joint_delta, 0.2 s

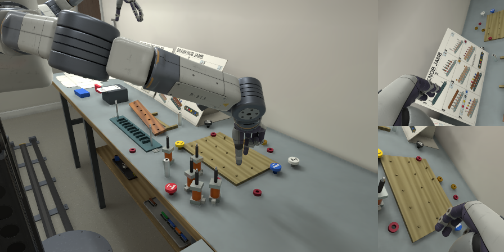R joints 91 71 -115 65 140 -50 -73, 554 -521 129, 0 0 -100, 72 70 0, 41, tips 15 19 124, 24 75 125, 6 75 125, -10 40 66, -21 39 60. L joints 92 74 -61 96 104 -85 -14, 511 377 432, 0 0 -100, -77 64 0, 96, tips 15 12 123, 21 -106 124, 4 -106 125, -13 -107 122, -28 -104 102. Torso joints 807. Base. Camera 148 -1027 509, 40 81 -42, 90 -44 -1

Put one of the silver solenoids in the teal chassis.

R500501500501499500500499t500500500i500500500m500500500r500500501l500500500 L500500500501500500501500 B500500500
